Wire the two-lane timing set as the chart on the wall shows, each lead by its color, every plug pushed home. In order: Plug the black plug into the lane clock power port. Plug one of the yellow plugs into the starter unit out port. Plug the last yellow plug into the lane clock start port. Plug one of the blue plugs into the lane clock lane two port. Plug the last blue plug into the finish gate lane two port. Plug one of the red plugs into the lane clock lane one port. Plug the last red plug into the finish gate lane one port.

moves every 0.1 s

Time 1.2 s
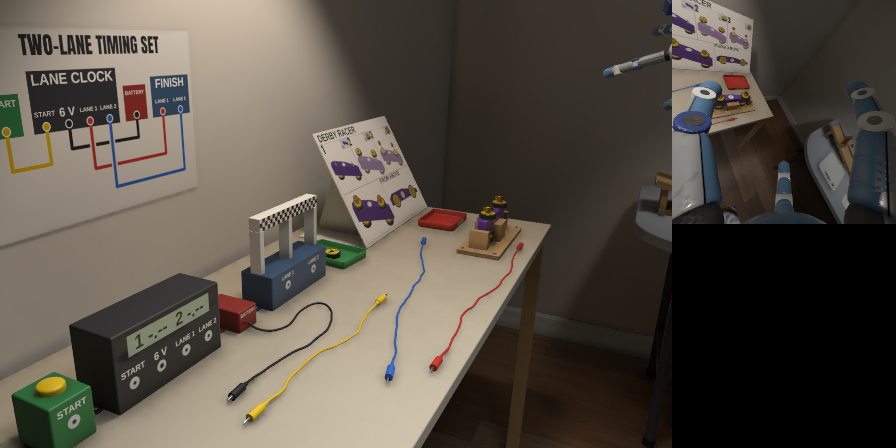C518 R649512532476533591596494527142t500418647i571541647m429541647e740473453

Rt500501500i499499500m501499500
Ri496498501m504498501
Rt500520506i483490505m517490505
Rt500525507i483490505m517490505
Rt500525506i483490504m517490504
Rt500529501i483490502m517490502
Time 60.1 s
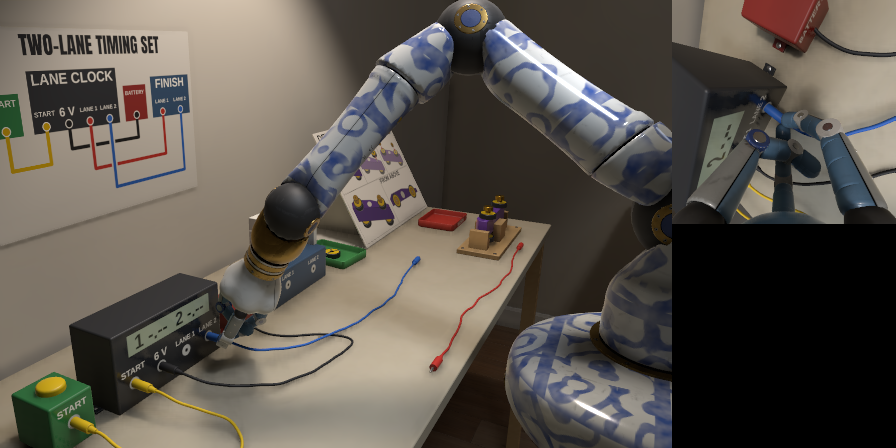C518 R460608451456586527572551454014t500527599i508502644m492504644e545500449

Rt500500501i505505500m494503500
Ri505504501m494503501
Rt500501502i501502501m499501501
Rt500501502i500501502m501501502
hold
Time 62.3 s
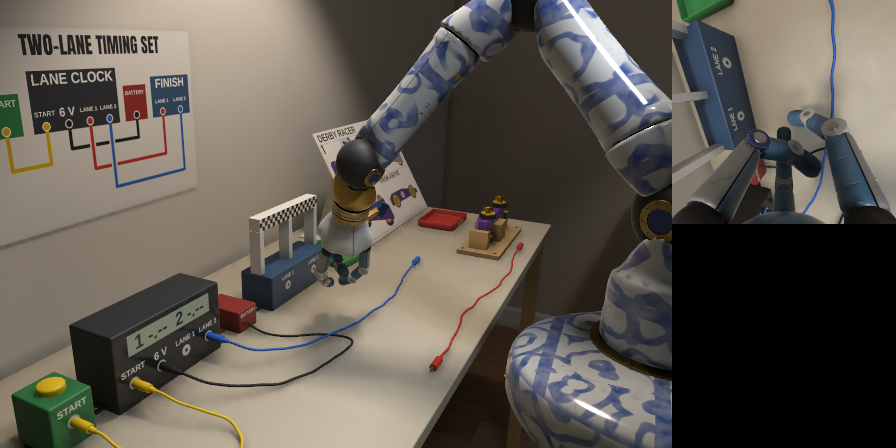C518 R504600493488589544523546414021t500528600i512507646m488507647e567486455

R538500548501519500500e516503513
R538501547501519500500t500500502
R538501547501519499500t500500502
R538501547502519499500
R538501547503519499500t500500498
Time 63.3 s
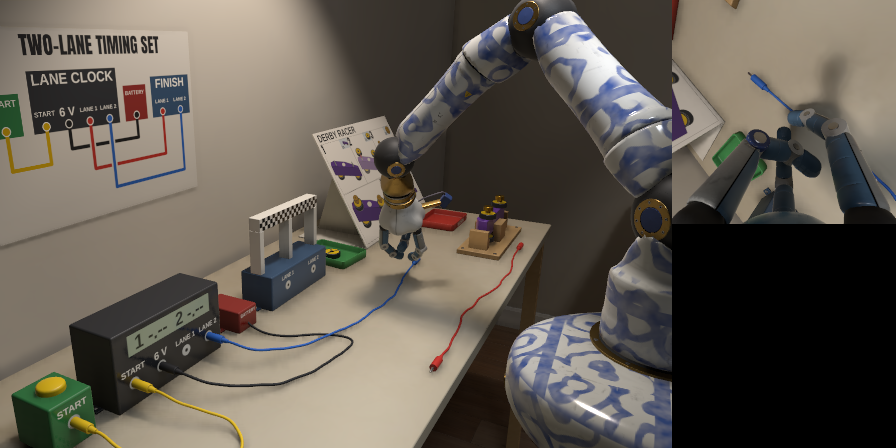C518 R541606536519587545466549420021t500528600i512507646m488507647e575496469

R506513510501508499500e497515511
R503509506501506500500t500500502e498510507
R501505503t500500502
hold
R500500500t500500498
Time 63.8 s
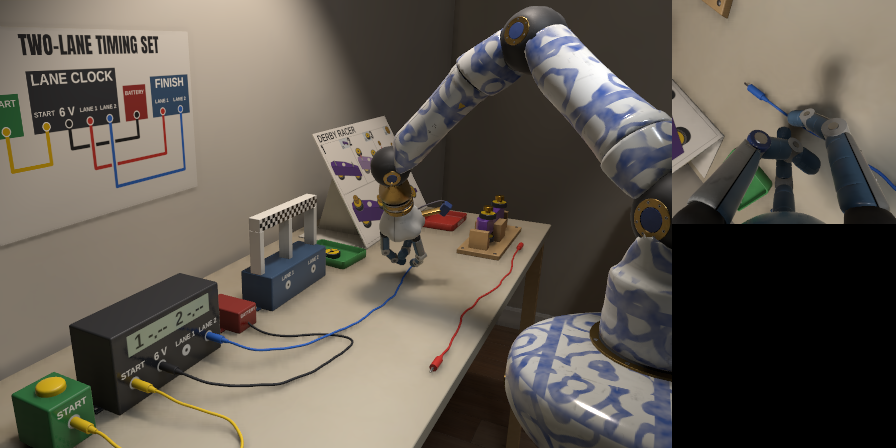C518 R542609539523587544461550423021t500528602i512507646m488507647e574500473

hold
hold
hold
R505499508500499500500
R508498515500497500500t500500501
R508498515500497500500
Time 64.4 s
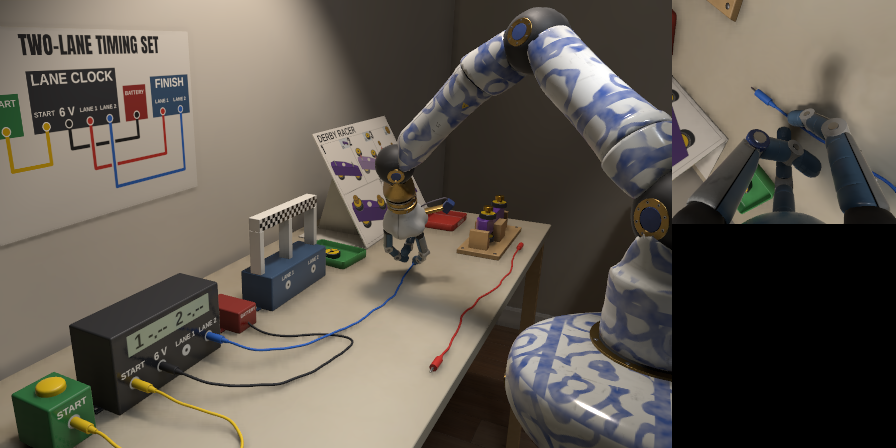C518 R544609543522587545463550422021t500528600i512507646m488507647e576501473

R505498510500498500500t500500502
R503499505t500500502
R501499503500499500500
Rt500500498
hold
hold
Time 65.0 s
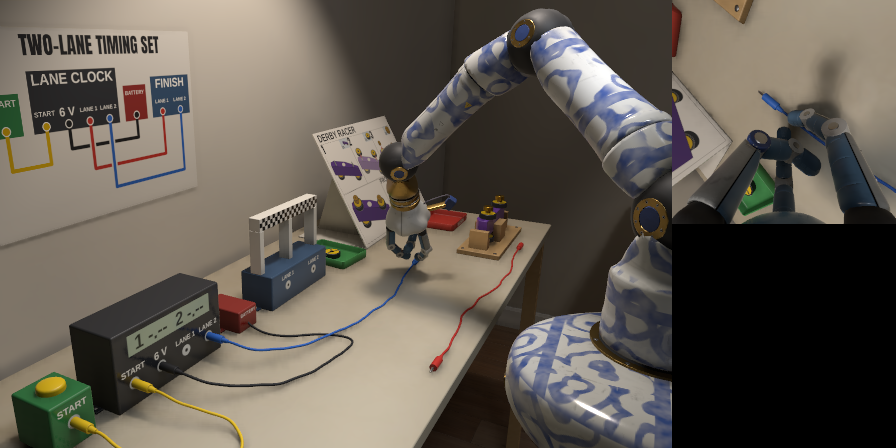C518 R545608545521587545464550421021t500528601i512507646m488507647e577501474

R502506508
R504511516500500501500
R504513517t500500501
R503511512
R502508507t500500502
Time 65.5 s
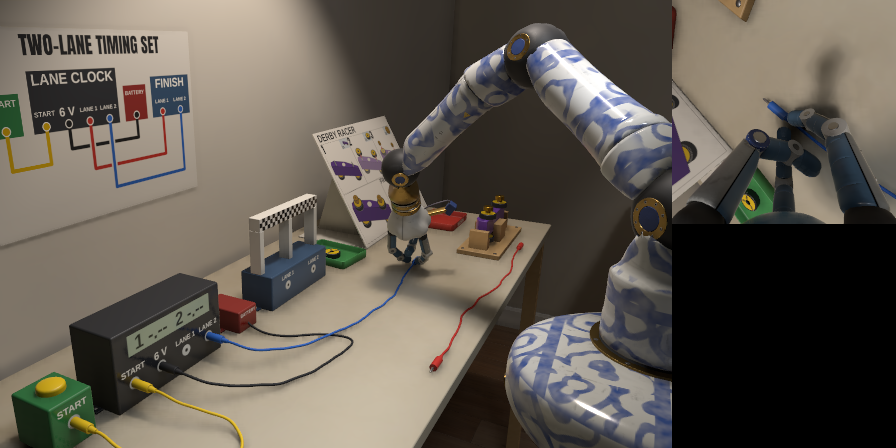C518 R547613550521587545464550421021t500528600i512507646m488507647e577507478

R501507504t500500502
R500504502
R500502501500499500500t500500498
R500502500
Ri500501501
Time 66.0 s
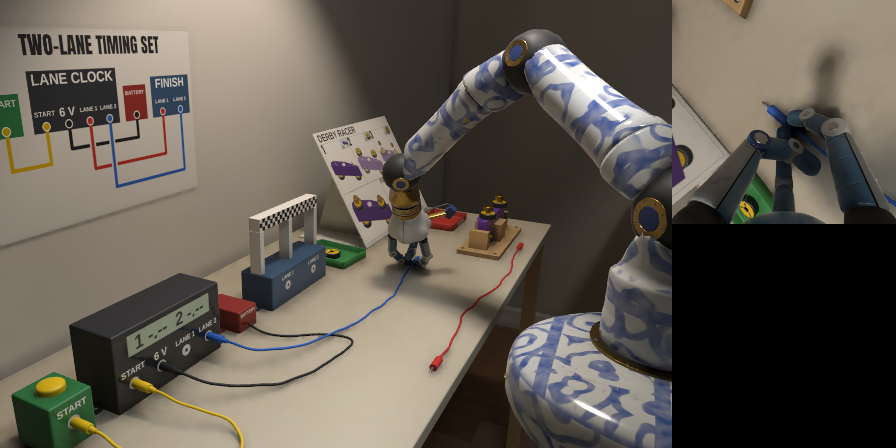C518 R547615552520587545464550421020t500528600i512506646m488506646e577508479

Rm500501501
Ri500503501m500502502
Rt500500501i500504502m499503503
Ri501505501m499504502
R501503500
R501504500
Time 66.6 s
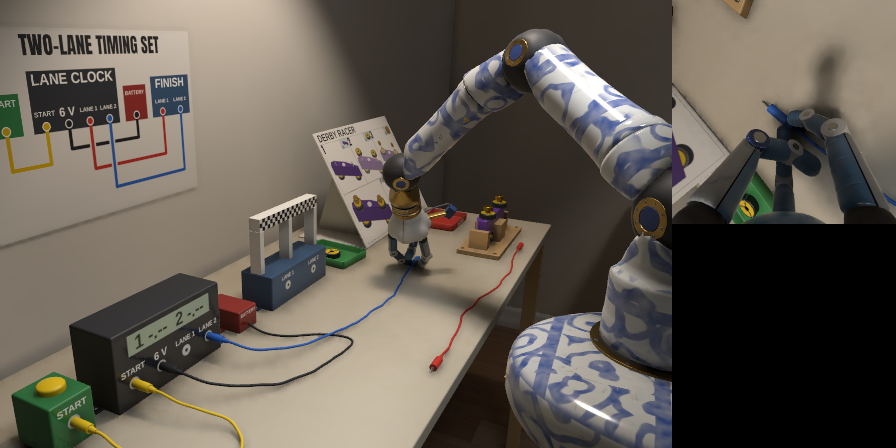C518 R547615552520587546464550421020t500528601i511507647m489506647e577508479

hold
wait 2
Rt500499498i487492492m513493492
Rt500499499
Ri489493493m511494493
Ri491499496m509498496
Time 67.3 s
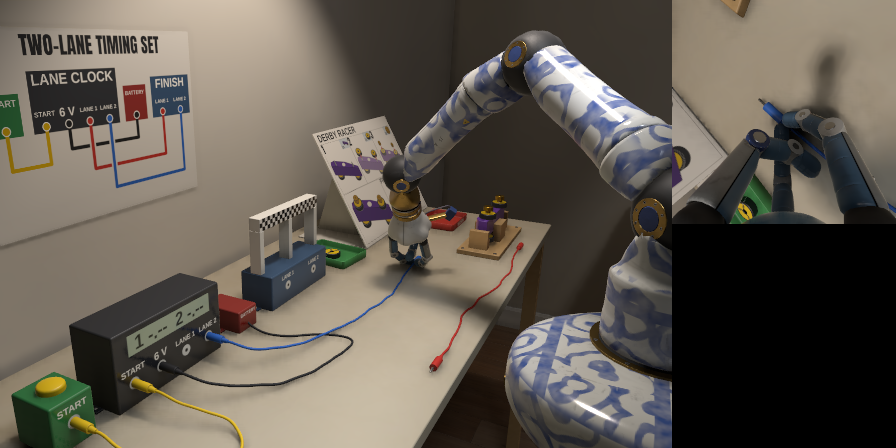C518 R547616552520587545464550421013t500527600i508501644m492501644e577509479

Rt500501501i492501497
Rm509499496
Rt500501502m510498495
hold
hold
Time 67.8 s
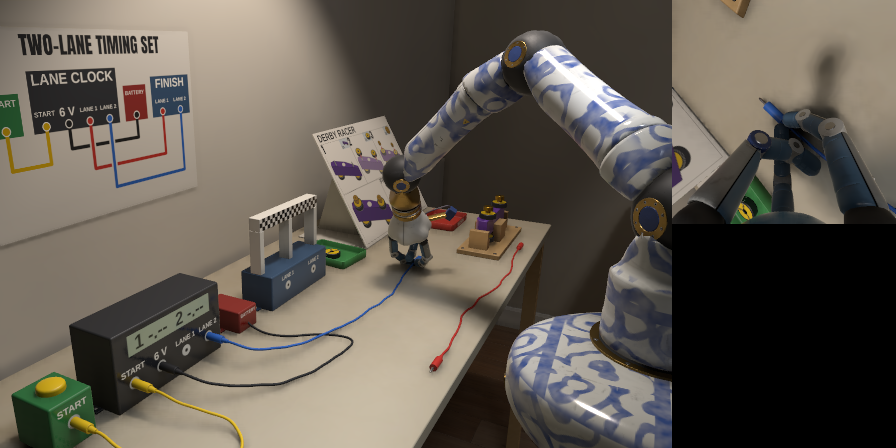C518 R547616552520587545464550421014t500528601i509502644m492501645e577509479

hold
R498487498501494500500
R496475494501488500500
R492471486503481499500
R487477478504476499500
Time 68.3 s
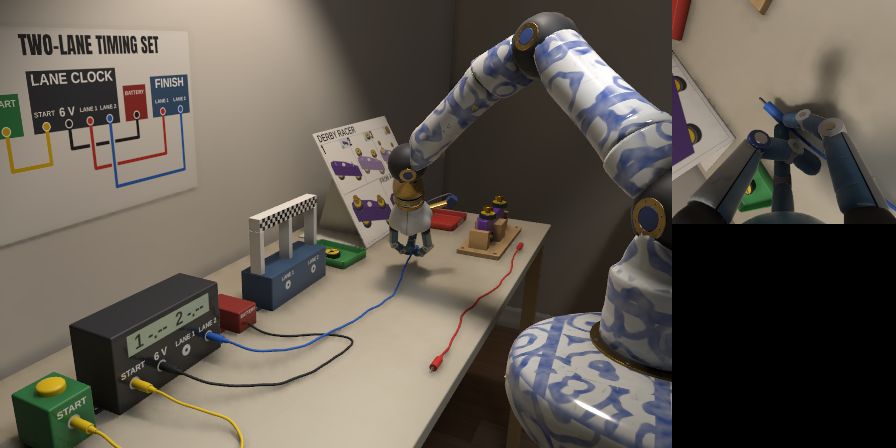C518 R545608549513586550478552417014t500529602i509502644m492501645e580501475

R483486472504474500500
R481493469502474500500
R480498467500474500500e505484487
R480500467499473500500e507488491
R480500467498473500500e507490492
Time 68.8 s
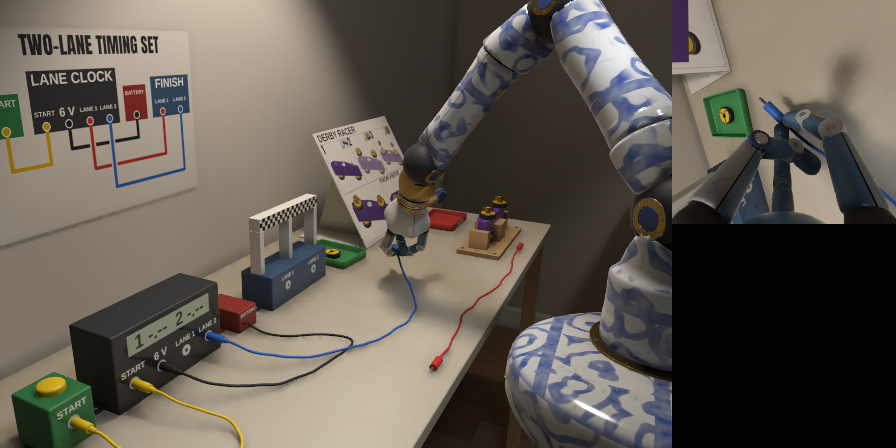C518 R534604533488584554519555419014t500528602i509502644m492501645e582490466

R479500468498473500500e506491493
R479500468498473499500e504493494
R479500469497474499500e502495495
R477502471498474499500e498497496
R475503475499474500500
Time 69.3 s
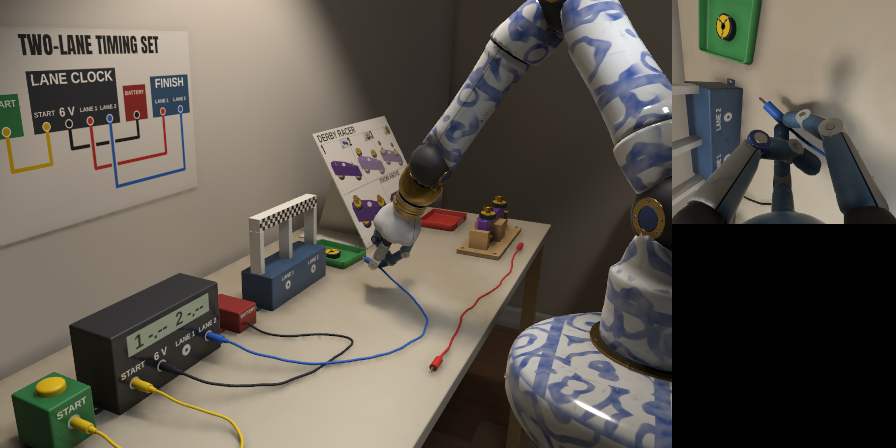C518 R522604516467586540556552435014t500529602i509502644m492501645e583486463

R473505483499475500500
R473507491499479501500
R474508499500484501500
R480508504500488500500
R484505506500492500500
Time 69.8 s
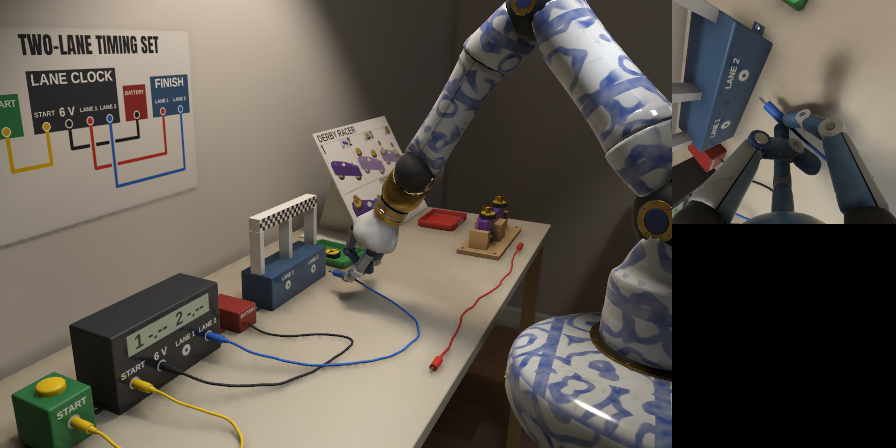C518 R509608512456586526574551457014t500528602i509502644m492501645e570489461

R490503505500495500500
R495502504
hold
hold
hold
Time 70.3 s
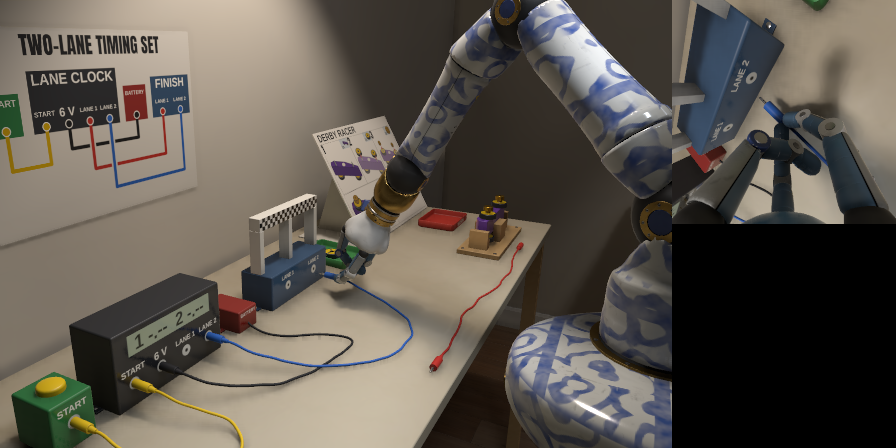C518 R505609513455586523577551462014t500529602i509502644m492501645e567491461

R498499505500499500500
R496499510500498500500
R495499512500498500500
R496498511500498500500
R497498507
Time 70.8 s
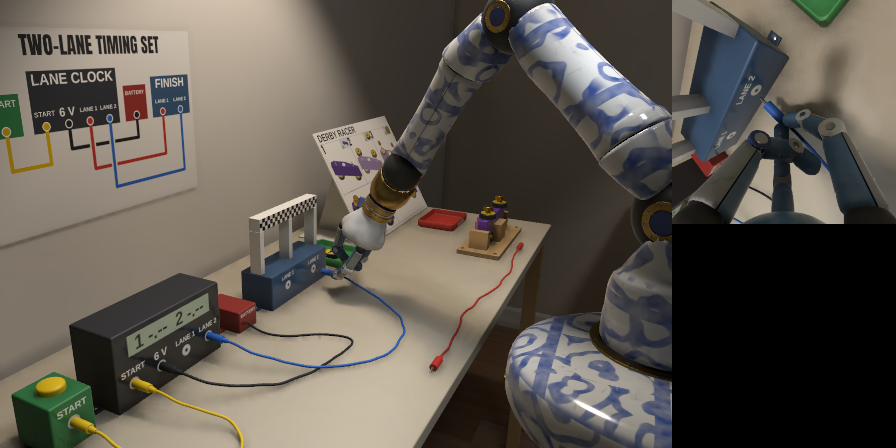C518 R504609517454586522578551464014t500528602i509502644m492501645e563493461

R499499504
hold
hold
R500500500
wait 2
R499500500499499500500
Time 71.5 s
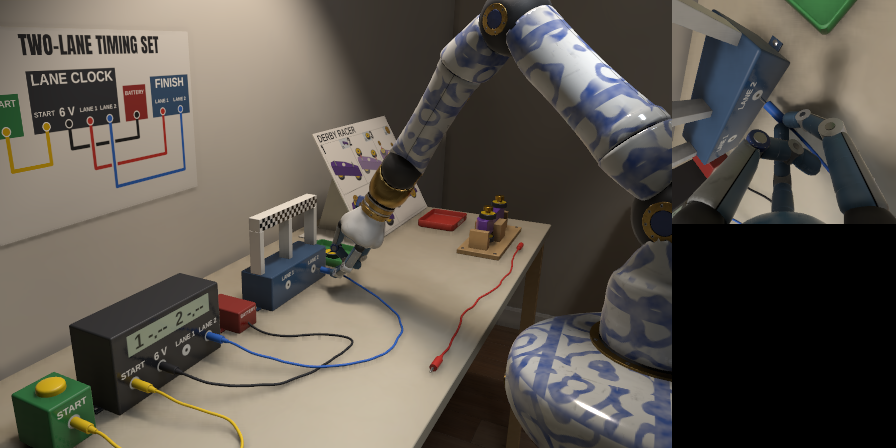C518 R503609519454586522578551464014t500529602i509502644m492501645e563494461

R499500501
R498500502
R497500502
R497500501
R497500501
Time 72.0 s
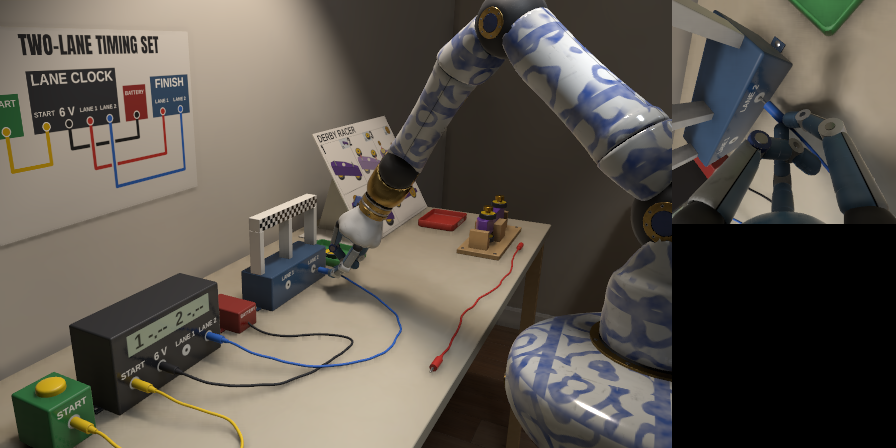C518 R502609519454586520579550464014t500529602i509502644m492501645e562495461

R498499501
R498500501
hold
hold
hold
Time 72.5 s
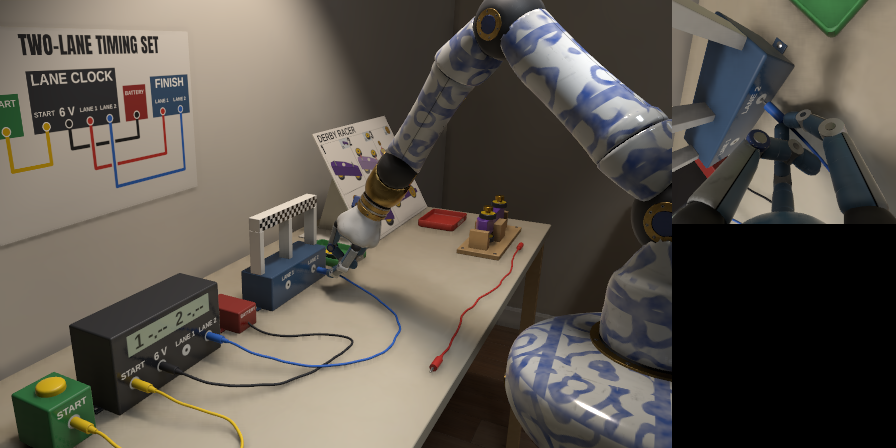C518 R502609519454586520579550464014t500529602i509503644m492501645e561495461

R497498502
R494497503
R493498504501500499500
R493499504
R493499504500500500500t500499498
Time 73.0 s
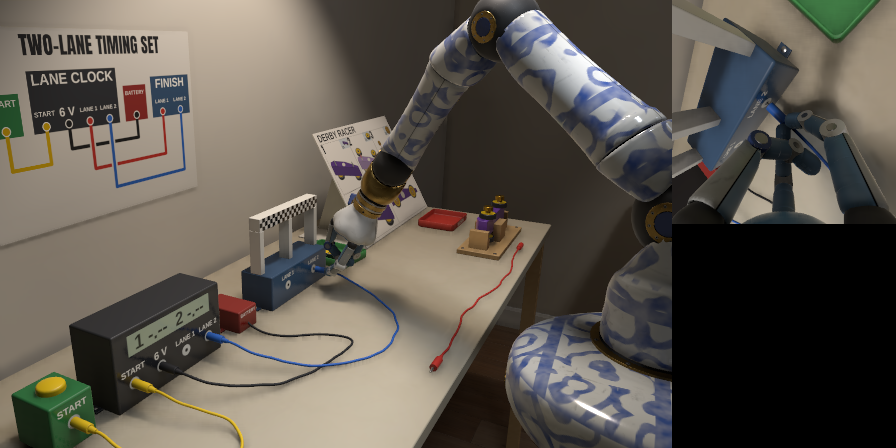C518 R500608521455587521579550465015t500529602i508506645m493504645e559496459

R493499504i492496496
R492499504m509493494
R492499504i492493495
R492499504t500500501m510490494
R493500504i493493495
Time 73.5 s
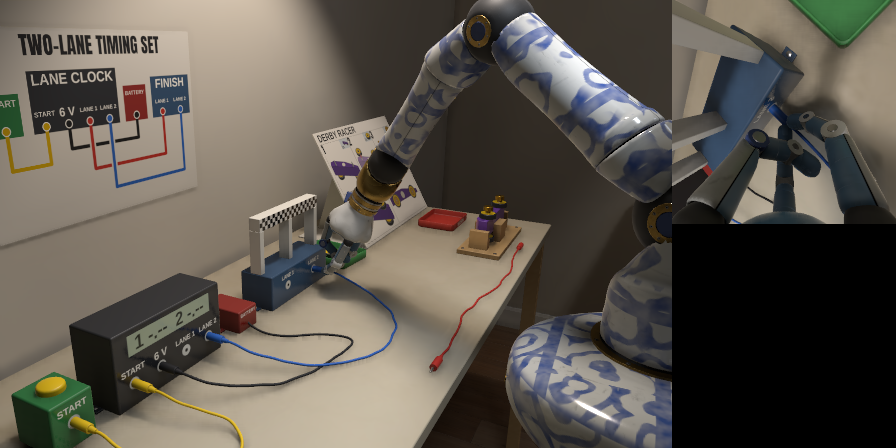C518 R498607522455587520579549464017t500528600i508508645m492506645e557497459

R493499504
R492500504
Rt500500498m508491495
hold
Rm508490495
hold
